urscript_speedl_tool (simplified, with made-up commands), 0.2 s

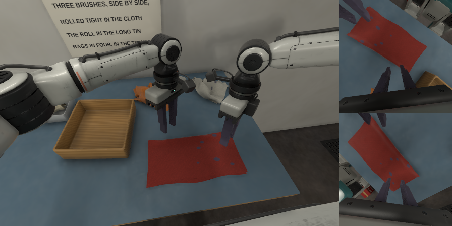R 186 425 254, 3 98 -18, 66 12 75, 35. L -5 434 309, 2 99 -16, -66 -11 -75, 35. Base. Head -10 50. Camera 521, 0 77 64, 100 0 0

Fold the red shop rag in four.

right: speedl(in_tool([-0.001, -0.086, 0.024, -0.09, 0.09, 0.54]), a=5)
right: rq_move(186)
left: speedl(in_tool([0.039, -0.040, 0.007, 0.08, -0.11, 0.51]), a=5)
left: rq_move(186)
set_base([0.000, 0.000, 0.00])
set_head([0.00, 0.00])
